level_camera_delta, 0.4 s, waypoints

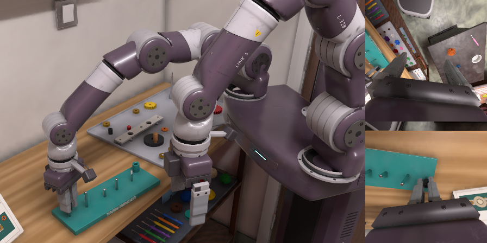R -259 684 773, 0 100 0, -41 0 -91, 15. L 33 510 599, 0 100 0, 36 0 -93, 94. Base. Camera 743, 2 48 87, 100 -5 0

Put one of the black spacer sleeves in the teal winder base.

R500509500500500500486 L500500500500500500500 B500500500
